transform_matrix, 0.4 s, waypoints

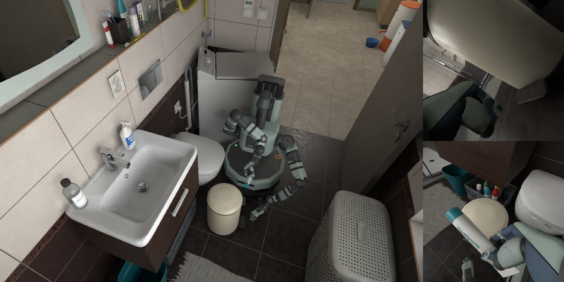R 418 42 524, 45 44 -78, 10 -89 -44, 9, tips 13 26 105, 17 49 105, 3 47 105, -11 45 102. L 491 123 114, 41 -14 -90, -70 59 -41, 0, tips 18 -37 68, 15 -40 104, 5 -37 62, -8 -34 56. Camera 1438 140 1901, -65 -24 -72, -36 93 1
right matrix: 0.890 0.097 0.446 0.418 -0.123 -0.891 0.438 0.042 0.440 -0.445 -0.780 0.524; gripper: 0.009; thumb: 0.013 0.026 0.105; index: 0.017 0.049 0.105; middle: 0.003 0.047 0.105; ring: -0.011 0.045 0.102
left matrix: -0.591 -0.695 0.410 0.491 -0.794 0.592 -0.140 0.123 -0.145 -0.408 -0.901 0.114; gripper: 0.000; thumb: 0.018 -0.037 0.068; index: 0.015 -0.040 0.104; middle: 0.005 -0.037 0.062; ring: -0.008 -0.034 0.056

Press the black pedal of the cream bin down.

right matrix: 0.889 0.097 0.447 0.418 -0.123 -0.890 0.438 0.042 0.441 -0.445 -0.780 0.524; gripper: 0.000; thumb: 0.017 0.067 0.081; index: 0.016 0.019 0.087; middle: 0.004 0.038 0.100; ring: -0.010 0.040 0.100
left matrix: -0.598 -0.690 0.408 0.495 -0.787 0.601 -0.137 0.093 -0.151 -0.403 -0.903 0.104; thumb: 0.018 -0.038 0.068; index: 0.014 -0.040 0.105
